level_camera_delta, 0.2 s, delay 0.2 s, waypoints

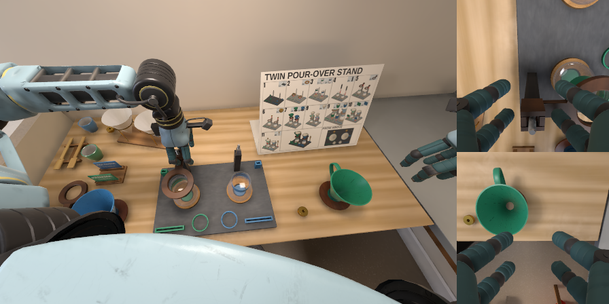R 434 315 157, 0 100 0, 99 0 10, 40, tips 19 -28 131, 19 28 131, -19 29 131, -19 -28 131. L -129 397 251, 0 100 -1, 10 -1 -100, 45, tips 18 30 131, 19 -31 131, -19 -29 132, -19 29 132. Base. Head 12 57. Camera 1334, 0 84 54, 100 0 0

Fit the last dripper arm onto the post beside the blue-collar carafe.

R500500500500500500501i500499500m500501500r500500500 L500489500501500500499t500499500i500500500m500499499r500502500 B500499500
